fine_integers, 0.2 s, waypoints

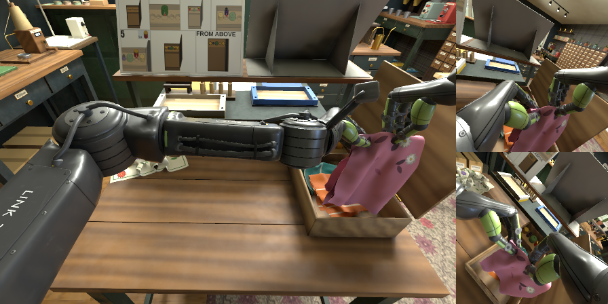R 464 -327 285, 1 0 -100, 96 29 1, 0, tips 13 34 123, 21 47 125, 7 48 126, -13 47 122, -28 49 109. L 469 -275 273, 5 -87 -50, -99 1 -11, 1, tips 16 -34 125, 21 -49 125, 6 -50 127, -12 -47 121, -28 -88 110. Base. Head 0 40. Camera 109 11 537, 76 -1 -65, 0 -100 1
46411,-32732,28484,18746,25157,111,0,1324,3354,12308,2133,4748,12471,715,4804,12601,-1287,4670,12190,-2789,4924,10936,46899,-27499,27265,15506,-16585,10101,53,1555,-3398,12517,2066,-4903,12522,641,-5000,12674,-1236,-4659,12113,-2762,-8758,10972,0,0,0,-7,6994

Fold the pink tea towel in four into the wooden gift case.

47411,-32733,23484,19095,24887,201,0,1832,6037,11195,1897,3164,11693,516,3832,12059,-1281,4646,12178,-2781,4920,10937,47899,-27500,22265,15963,-18076,11298,0,1918,-6627,11036,1873,-3210,11759,512,-3888,12096,-1239,-4665,12110,-2721,-8877,10972,-7,5,1,-7,7124
